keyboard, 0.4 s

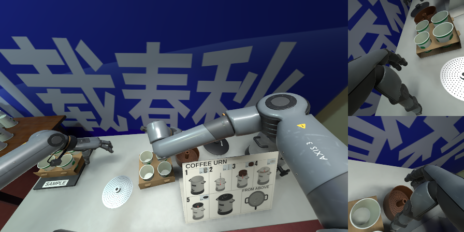R -11 514 377, 1 100 0, 57 -1 82, 95, tips 16 -9 123, 29 102 124, 6 103 125, -13 41 67. L -379 540 314, 0 100 -1, -77 -1 -64, 94, tips 17 8 123, 29 -102 124, 6 -102 125, -13 -41 66. Base. Camera 707, 0 66 75, 100 0 0

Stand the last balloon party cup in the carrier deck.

R> d61 r36 w8 thumb 0 -3 -1 index 0 3 -1 middle 0 3 0 L> x1
